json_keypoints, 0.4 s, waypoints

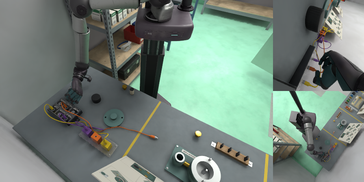R 383 -464 68, 69 -61 -38, 67 74 3, 10, tips 17 29 106, 17 65 108, 6 43 74, -10 41 66, -22 39 59. Base. Camera 834 -36 752, -64 -6 -77, -9 100 0
{"arm": {"points": [299.6, -390.2, 113.6, 372.7, -474.9, 67.6, 392.9, -452.6, 68.5], "thumb": [17.2, 29.2, 106.3], "index": [17.4, 65.3, 107.6], "middle": [6.4, 43.2, 74.2], "ring": [-9.7, 40.6, 66.2], "little": [-21.5, 39.5, 59.0]}, "base": [0.0, 0.0, 0.000]}

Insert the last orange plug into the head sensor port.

{"arm": {"points": [321.3, -359.8, 194.0, 378.4, -443.3, 127.6, 401.4, -422.5, 128.5], "thumb": [17.1, 28.6, 105.9], "index": [17.0, 65.1, 107.6], "middle": [6.3, 43.3, 74.4], "ring": [-9.7, 40.6, 66.3], "little": [-21.5, 39.4, 58.8]}, "base": [0.3, -0.1, 0.000]}
